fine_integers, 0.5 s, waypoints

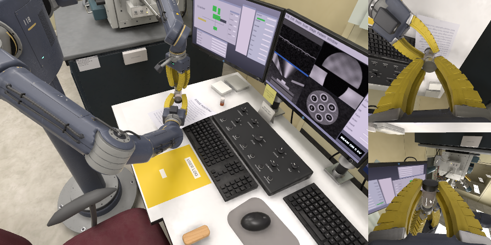R 580 4 899, 17 99 0, -99 17 0, 33. L 581 2 968, -1 2 -100, -67 74 2, 22. Camera 565 -849 1616, 3 69 -72, 100 -5 0
58036,423,89920,-10817,12877,10829,3253,58092,162,96831,-11369,29266,400,2193

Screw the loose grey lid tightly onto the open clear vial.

58041,418,89925,-10818,12873,10826,8,58133,80,96320,-11346,29274,388,198
